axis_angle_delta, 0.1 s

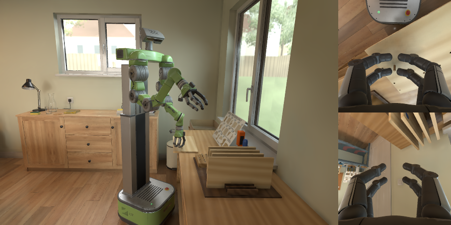R 628 -355 1185, 75 -16 -64, 21 98 0, 36, tips 18 -26 147, 18 26 147, -18 26 147, -18 -26 146. L 324 14 761, 4 0 -100, 0 100 0, 10, tips 18 13 131, 18 -13 130, -18 -13 130, -18 13 131. Base. Camera 992 -1337 1362, -49 85 -20, 87 50 1

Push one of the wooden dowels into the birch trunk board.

right position: 0.0 0.0 0.0; gripper: 3.6; index: 0.0 0.1 0.0; middle: 0.0 0.1 0.0; ring: 0.0 -0.1 0.0
left position: 0.0 0.0 0.0; gripper: 1.3; thumb: 0.0 0.1 0.0; index: 0.0 -0.2 0.0; middle: 0.0 -0.2 0.0; ring: 0.0 0.2 0.0
base: 0.0 0.0 0.0
